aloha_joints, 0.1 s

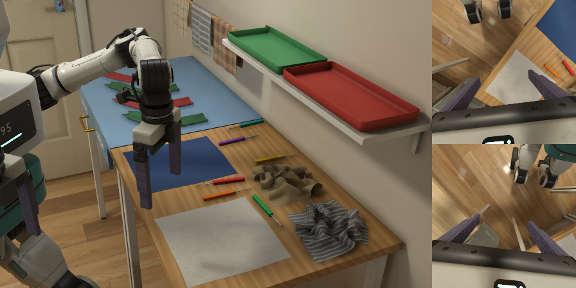R joints 140 54 -112 113 -56 98 -125, 363 -248 963, 0 0 -100, 0 100 0, 128. L joints 116 15 -99 72 -65 97 -124, 503 67 940, 0 0 -100, 0 100 0, 128. Torso joints 197. Base. Camera 941 -711 1554, -32 81 -50, 93 37 0
[2.033, 0.267, -1.720, 1.257, -1.140, 1.689, -2.160, 1.00, 2.447, 0.942, -1.954, 1.964, -0.985, 1.709, -2.177, 1.00, 0.197, 0.000, 0.000, 0.000]

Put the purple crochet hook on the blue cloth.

[2.033, 0.270, -1.720, 1.259, -1.141, 1.688, -2.160, 1.00, 2.446, 0.940, -1.953, 1.964, -0.986, 1.709, -2.176, 1.00, 0.197, 0.006, 0.000, 0.055]
